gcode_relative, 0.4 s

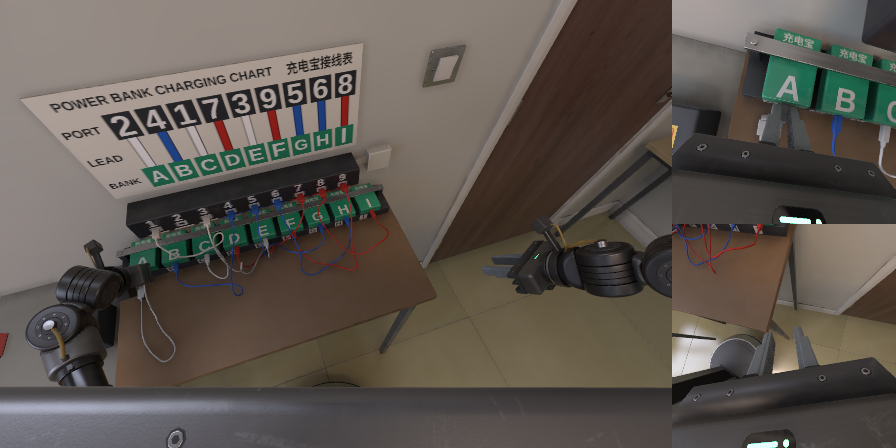R 421 -349 163, 43 40 -81, 68 -73 0, 27. L 445 499 54, 51 16 -85, 31 -95 0, 11. Base. Head 0 56. Camera 122 1 771, 56 0 -83, 0 -100 0

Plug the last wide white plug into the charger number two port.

T2 G91 G1 X-2.2 Y-0.2 Z2.1 A0.0 B0.0 C0.0 S24.7
